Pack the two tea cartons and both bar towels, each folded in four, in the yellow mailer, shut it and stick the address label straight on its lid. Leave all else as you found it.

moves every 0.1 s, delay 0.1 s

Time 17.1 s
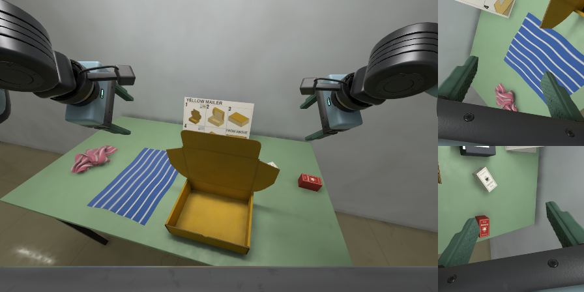C542 R566556339497582558498442582085e632512265 L445546335501576565499565424080e374524274 E500542

R507554526487493501500e491516523
R506554525487493501500e488518526
R506554526487493500500e485519528
R507555527487493500500e482522530
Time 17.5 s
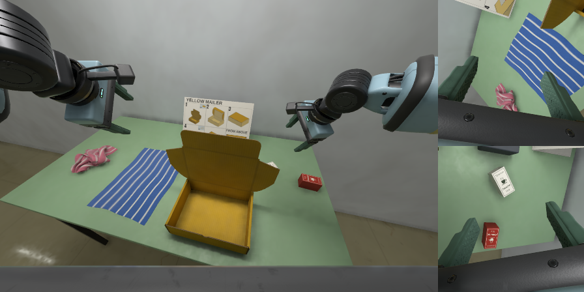C542 R569583352490593536488463592085e628519275 L445546335501576565499565424080e374524273 E500542

R507553527487493501500e479525530
R507552526487493501500e475528530
R507551524488493500500e472531530
R506550523488493500500e468535529
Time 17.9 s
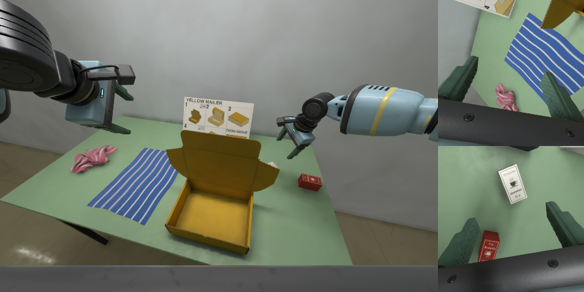C542 R572607363486598516478482596085e619530289 L445546335501576565499565424080e374524273 E500542

R505541520490494500500e468533525
R504531517493496500500e470527519
R504526514494497500500
R504525513494497500500
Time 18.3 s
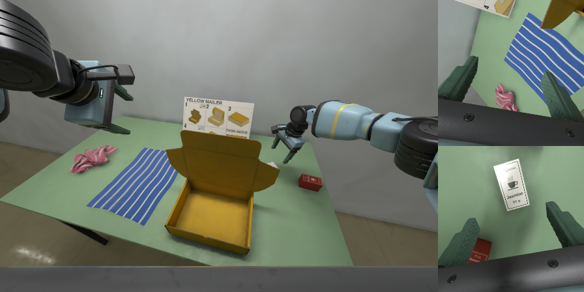C542 R574623371485599500470496595085e605544299 L445546335500576565499565424080e374524273 E500542

R503516509496498500500
R501506503
hold
hold
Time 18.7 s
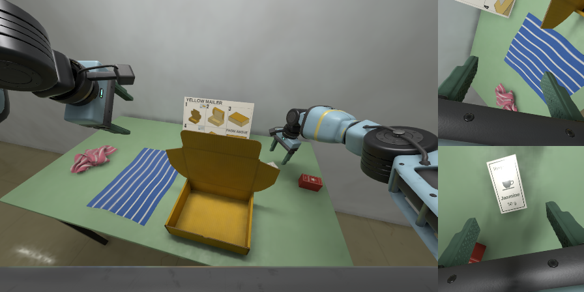C542 R575629373485599494468500595085e595552303 L445546335501576564499564424080e374524273 E500542

R501500500
hold
R496507499500500500497
R488519496500500500496
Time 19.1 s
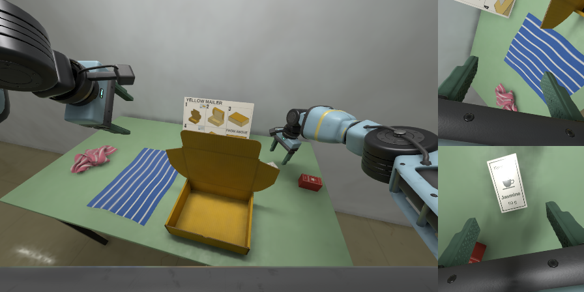C542 R575629374485599495468500595085e595552303 L445546335501576564499564424080e374524273 E500542

R483529494
R486530496500499500497
R490530497
R493529498
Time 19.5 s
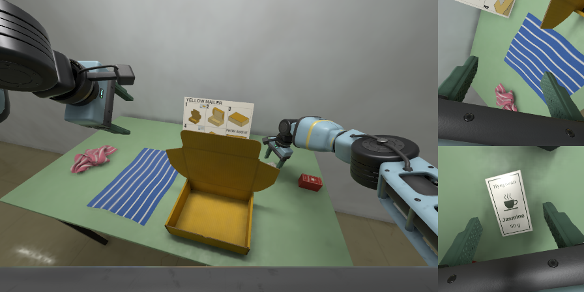C542 R569641372485599494467500594078e592558304 L445546335501576564499564424080e374524273 E500542

R496523499500501500497
R498511499
R500502500501500500497
hold
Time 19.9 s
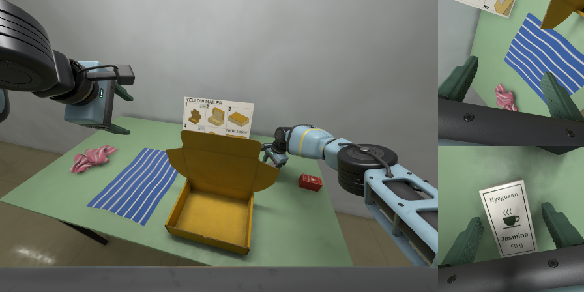C542 R567649371485599495468500595072e588564304 L445546335501576564499565424080e374524273 E500542

R500500500500500500497
hold
R500500500500500500497
hold
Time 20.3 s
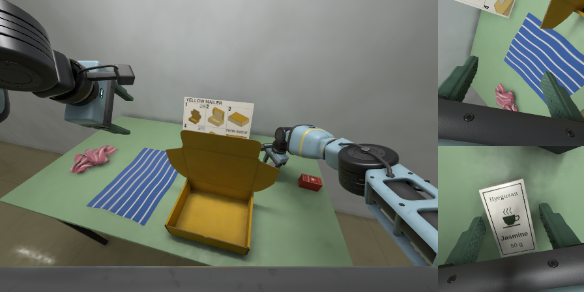C542 R567649371485599495468500595066e588564304 L445546335501576564499564424080e374524273 E500542

R500500500500500500497
hold
R500500500500500500497
hold
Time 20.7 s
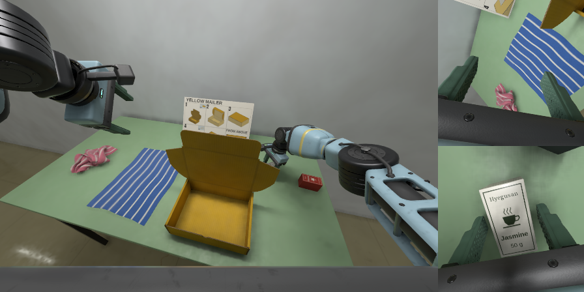C542 R567649371485599495468500595060e588564304 L445546335501576564499564424080e374524273 E500542

R500500500500500500497
hold
R500500500500500500497
hold
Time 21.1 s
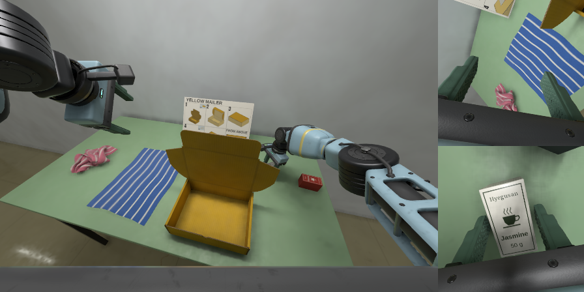C542 R567649371485599495468500595057e588564304 L445546335501576564499565424080e374524273 E500542

R500500500500500500497
hold
R500500500500500500497
hold
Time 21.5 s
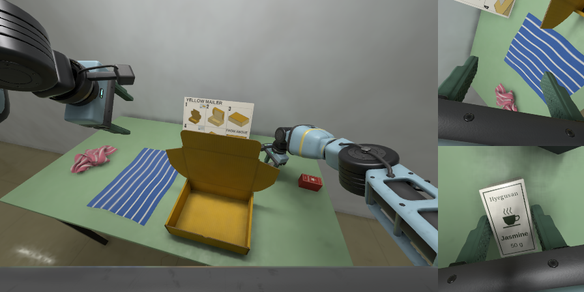C542 R567649371485599495468500595048e588564304 L445546335501576565499565424080e374524273 E500542

R500500500500500500497
hold
R500500500500500500497
hold
R502493501e501492501
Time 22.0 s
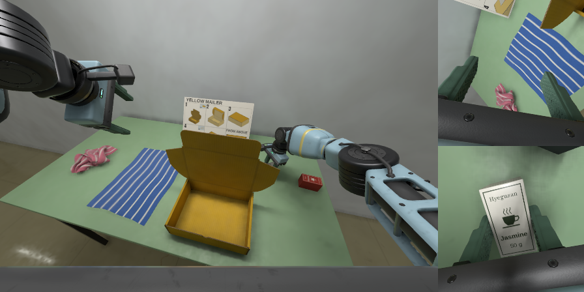C542 R567649371485599495468500595045e588564304 L445546335501576564499565424080e374524273 E500542

R506477502
R509464502
R510464497500502500500
R509470490500506500500
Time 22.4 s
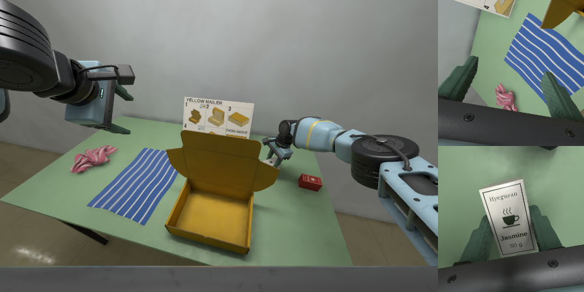C542 R570640372485599495468500595045e592558304 L445546335501576565499565424080e374524273 E500542

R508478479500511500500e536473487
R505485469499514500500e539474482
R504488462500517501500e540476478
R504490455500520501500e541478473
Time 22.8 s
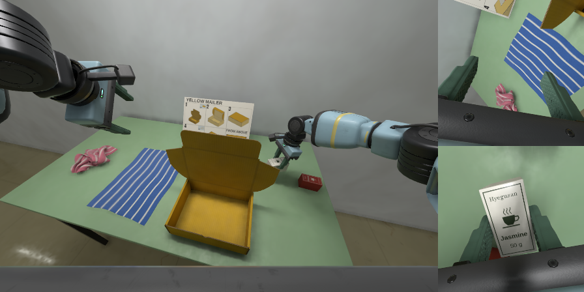C542 R573629361485599498485500599045e607546298 L445546335501576564499564424080e374524273 E500542

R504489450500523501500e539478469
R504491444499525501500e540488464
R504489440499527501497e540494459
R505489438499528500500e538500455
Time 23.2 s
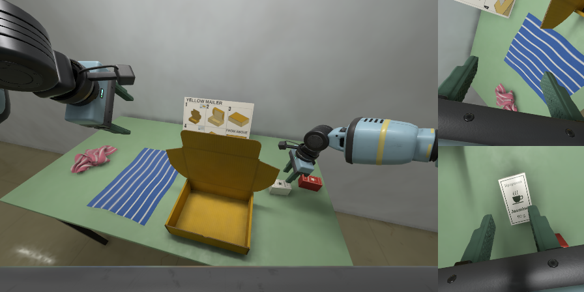C542 R575625342484599503516499599043e625538284 L445546335501576565499565424080e374524273 E500542

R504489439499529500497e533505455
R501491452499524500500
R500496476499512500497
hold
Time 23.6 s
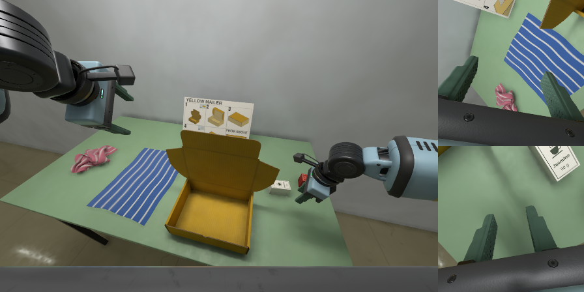C542 R576621317487599509553500585038e639539267 L445546335501576564499564424080e374524273 E500542

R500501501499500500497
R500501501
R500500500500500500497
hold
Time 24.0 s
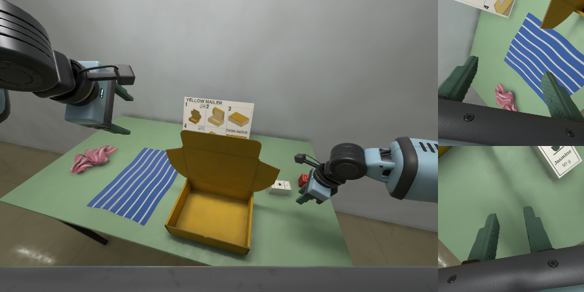C542 R576620316487599508556500583032e639539265 L445546335501576564499564424080e374524273 E500542

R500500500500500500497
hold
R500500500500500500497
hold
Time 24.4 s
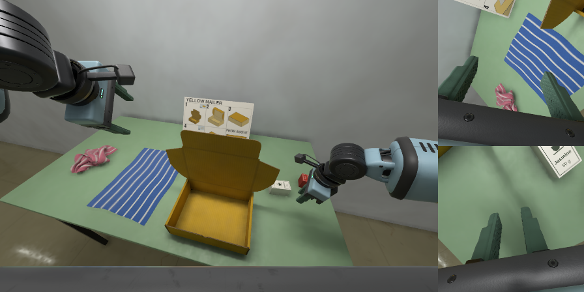C542 R576620316487599509556500583023e639539265 L445546335501576564499564424080e374524273 E500542

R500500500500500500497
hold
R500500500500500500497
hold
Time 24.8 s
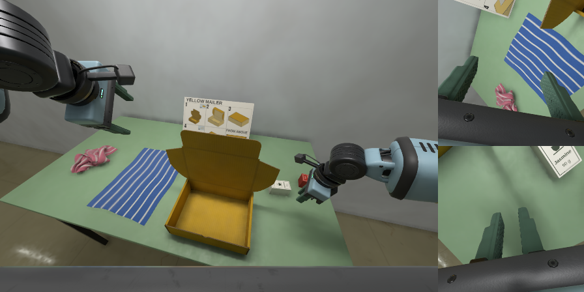C542 R576620316487599509556500583020e639539265 L445546335501576565499565424080e374524273 E500542

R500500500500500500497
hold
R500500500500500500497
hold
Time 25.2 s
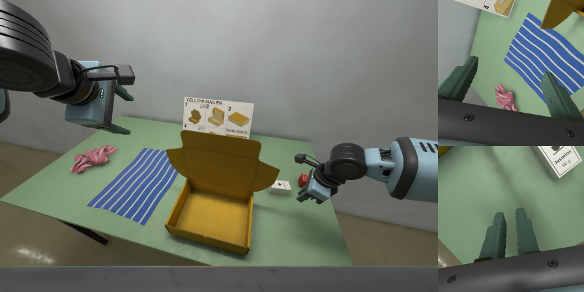C542 R576620316487599509556500583011e639539265 L445546335501576565499565424080e374524273 E500542

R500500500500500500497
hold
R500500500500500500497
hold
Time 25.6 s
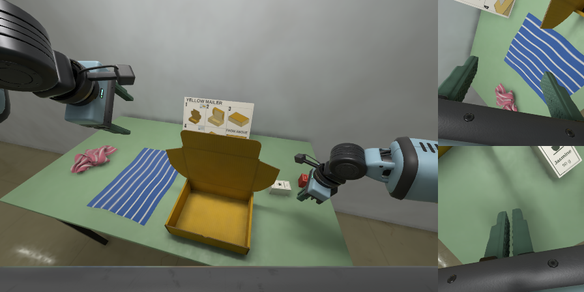C542 R576620316487599509556500583000e639539265 L445546335501576564499565424080e374524273 E500542

R500501502500499500540
R503504515500493500540
R505507528500487500540
R506510534500485500540
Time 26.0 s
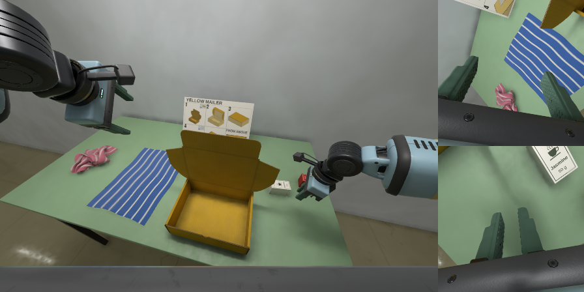C542 R577621320486599508550500587027e639539267 L445546335501576565499565424080e374524273 E500542

R506510534500485500540
R507510534500485500537
R507509534501484499500e484503521
R507509533501484499500e482504522
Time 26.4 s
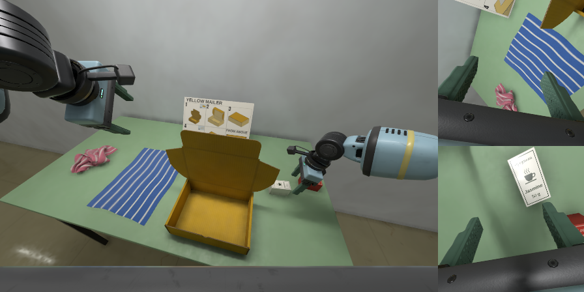C542 R580626335485599504528501596084e633541276 L445546335501576565499565424080e374524273 E500542

R506509531500486500500e483507520
R504506520500491500500
hold
hold
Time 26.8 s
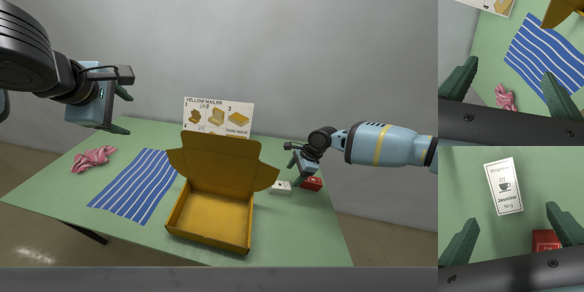C542 R582629345484599501512501599086e626543283 L445546335501577564499564423080e374524273 E500542

hold
hold
hold
R492515499500500500497
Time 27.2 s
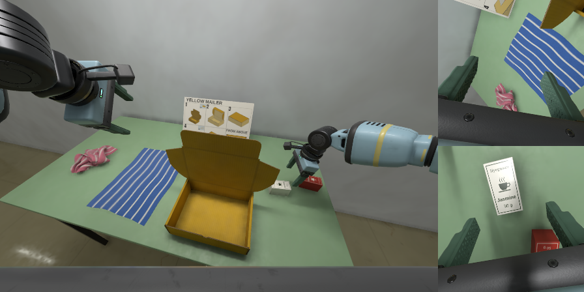C542 R582629345484599502512500599086e626543284 L445546335501576565499565424080e374524273 E500542

R485530497500501500496
R485536497
R488532499501501500497
R492530500e489513508
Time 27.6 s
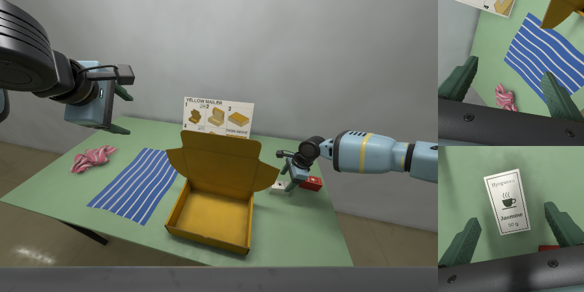C542 R577639345485599501512500599082e623548287 L445546335501576564499564424080e374524273 E500542

R495527500500500500497e489512508
R498516501
R499507499500500500497
hold
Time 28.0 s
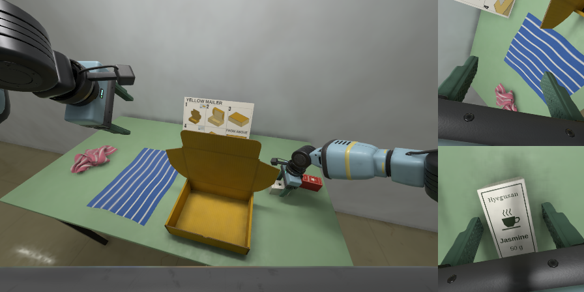C542 R575650344485599502513501599076e619554290 L445546335501576564499564424080e374524273 E500542

R500500500500500500497
hold
R500500500500500500497
hold
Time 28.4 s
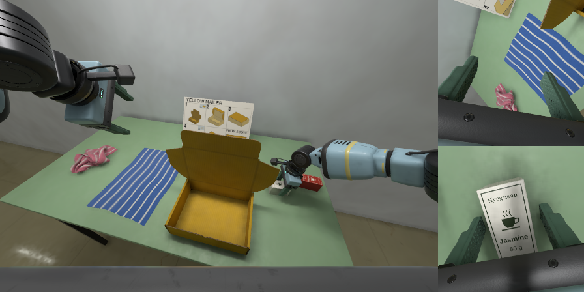C542 R574650345485599502513500599070e619554290 L445546335501576565499565424080e374524273 E500542

R500499500500500500497
hold
R500500500500500500497
hold
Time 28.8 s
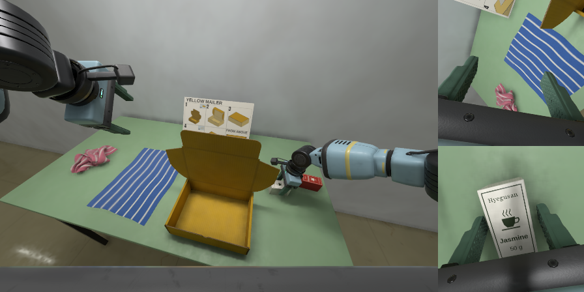C542 R574650345485599502513500599061e619554290 L445546335501576565499565424080e374524273 E500542

R500500500500500500497
R500500500
R500500500500500500497
hold
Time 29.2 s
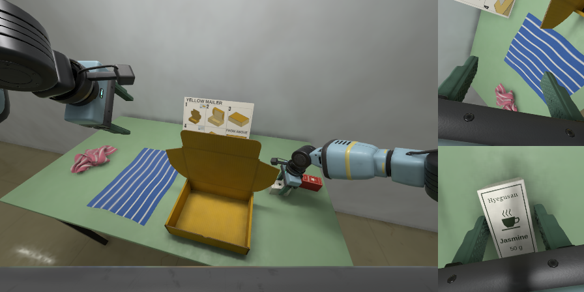C542 R574650345485599502513500599055e619554290 L445546335501576564499564424080e374524273 E500542

R500500500500500500497
hold
R500500500500500500497
hold
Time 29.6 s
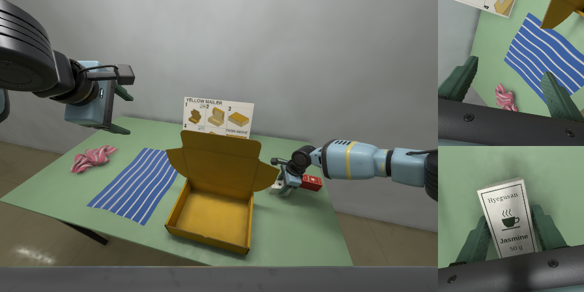C542 R574650345485599502513500599049e619554290 L445546335501576564499564424080e374524273 E500542

R500500500500500500497
hold
R500500500500500500497
hold
R501498500
R505485499
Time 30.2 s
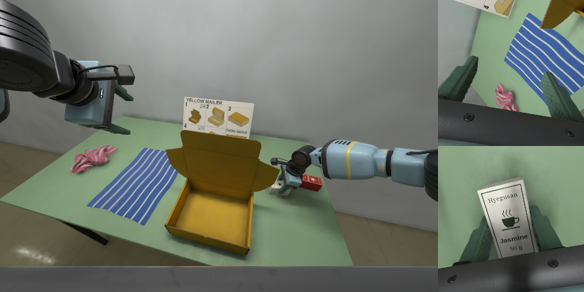C542 R574650345485599502513500599046e619554290 L445546335501576564499565424080e374524273 E500542

R508470499
R510464496500502500500
R508467491500504500500e515480487
R505472483500509500500e516481484
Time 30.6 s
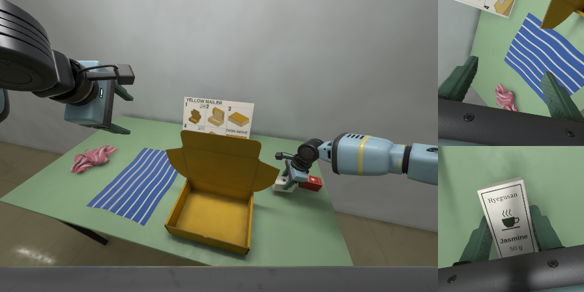C542 R577640344485599502514500599046e624548286 L445546335501576565499565424080e374524273 E500542

R502478476500514500500e518485480
R499483468500519501500e519489477
R498486462499522501500
R497487460499523500500
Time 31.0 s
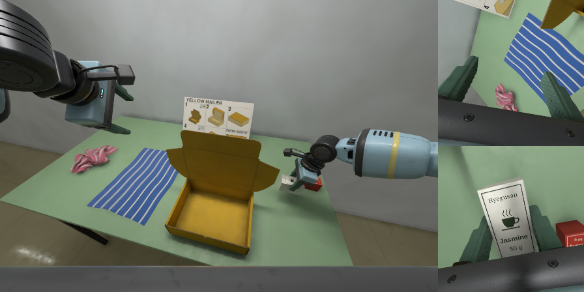C542 R579630336485599505530499595046e632542277 L445546335501576565499565424080e374524273 E500542

R497487461500524500500
R496488461500524500500
R494489463499524501500
R489490469499523501500e506497489
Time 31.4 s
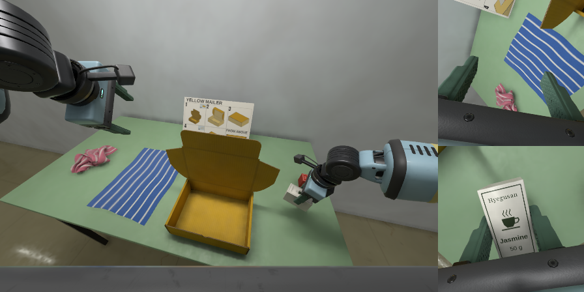C542 R577624317488599511564499577046e639540266 L445546335501576564499564424080e374524273 E500542

R484491475500523500500
R477492482500523500500
R470494489499523501500
R463496498499522501500
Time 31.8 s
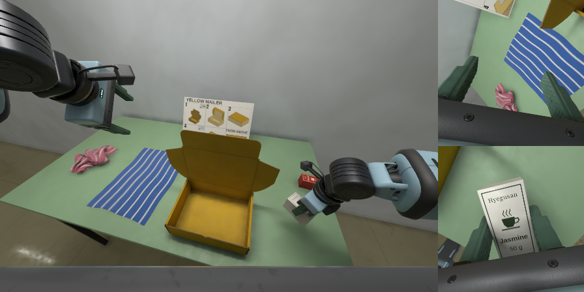C542 R570620305492599514587499550046e640539265 L445546335501576564499564424080e374524273 E500542

R457498504499522500500e465495548
R451499510499522500500e455495552
R448499513500522501500e450499548
R447499515500522501500e447502543
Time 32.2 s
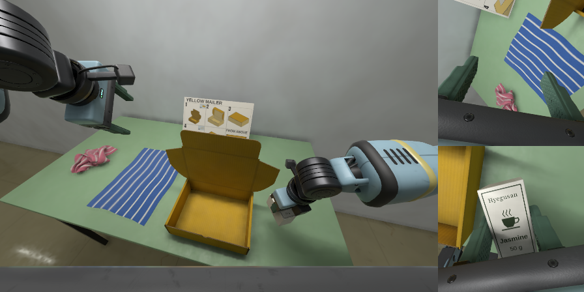C542 R552618306498599515598500519046e625538285 L445546335500576564499564424080e374524273 E500542

R448500514500521501500e445504537
R447500515500521501500e444505531
R450499514500520501500e447505523
R470499508500512500500
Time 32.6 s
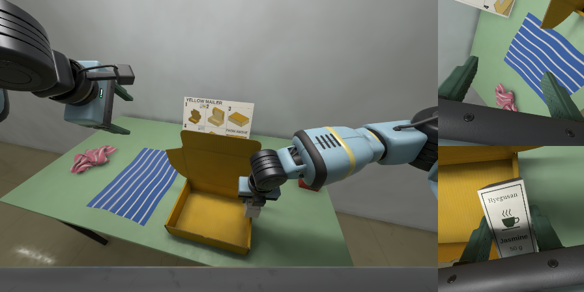C542 R529618313502599515599500486046e601539301 L445546335500576564499564424080e374524273 E500542

R490500502
hold
R502500500501500501500
hold
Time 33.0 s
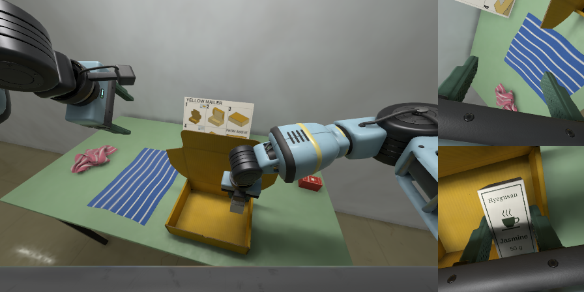C542 R521619315504599515597500476046e592540305 L445546335501576564499564424080e374524273 E500542

R500500500500500500500
R500502501
R499517507
R499532513
